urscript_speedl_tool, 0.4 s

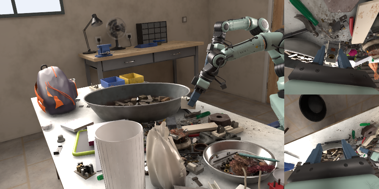R 373 279 1365, -32 93 -19, 32 -8 -94, 64. L 199 379 1049, -49 87 9, -25 -4 -97, 41. Camera 494, -2 29 96, 100 8 0

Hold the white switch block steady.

speedl(in_tool([-0.031, 0.039, 0.055, -0.19, -0.33, -0.58]), a=5) # right
rq_move(81) # right
speedl(in_tool([0.006, -0.070, -0.013, 0.29, -0.08, 0.65]), a=5) # left
rq_move(170) # left
